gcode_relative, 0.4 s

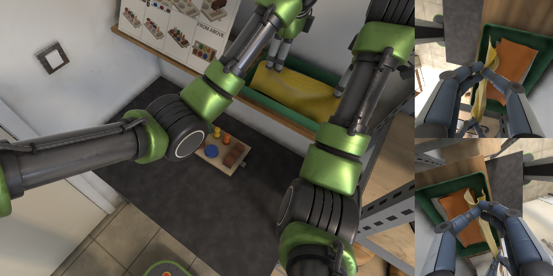R 714 -98 554, -12 0 -99, -98 15 12, 0, tips 0 -13 143, 12 -1 144, -12 0 145. L 715 77 552, -12 -1 -99, 99 10 -12, 0, tips 0 5 146, 12 -9 146, -12 -7 147. Base. Camera 212 -66 991, 43 30 -85, 59 -81 1

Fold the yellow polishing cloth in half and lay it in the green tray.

T1 G91 G1 X18.7 Y0.5 Z-11.7 A0.0 B-0.2 C0.1 S0.0
T2 G91 G1 X19.0 Y0.4 Z-11.4
